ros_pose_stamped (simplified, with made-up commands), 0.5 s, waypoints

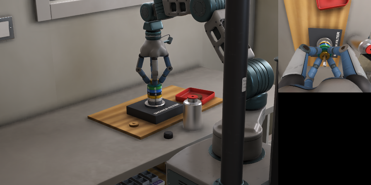R 595 -152 156, 0 0 -100, -80 60 0, 31, tips 0 -25 157, 26 0 157, 0 25 158, -26 0 157. Base. Camera -704 939 702, 74 -58 -33, -62 -78 -3
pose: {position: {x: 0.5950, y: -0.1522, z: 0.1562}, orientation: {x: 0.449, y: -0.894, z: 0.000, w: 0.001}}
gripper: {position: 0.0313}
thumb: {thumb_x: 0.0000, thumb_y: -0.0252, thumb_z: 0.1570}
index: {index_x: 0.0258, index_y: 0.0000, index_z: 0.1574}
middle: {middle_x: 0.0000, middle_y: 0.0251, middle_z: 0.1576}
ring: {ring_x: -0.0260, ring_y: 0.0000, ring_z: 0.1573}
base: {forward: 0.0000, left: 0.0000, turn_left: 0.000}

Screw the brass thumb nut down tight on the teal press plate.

pose: {position: {x: 0.5947, y: -0.1518, z: 0.1561}, orientation: {x: 0.473, y: -0.881, z: -0.001, w: 0.001}}
gripper: {position: 0.0101}
thumb: {thumb_x: 0.0000, thumb_y: -0.0154, thumb_z: 0.1526}
index: {index_x: 0.0092, index_y: 0.0000, index_z: 0.1504}
middle: {middle_x: 0.0000, middle_y: 0.0081, middle_z: 0.1498}
ring: {ring_x: -0.0104, ring_y: 0.0000, ring_z: 0.1503}
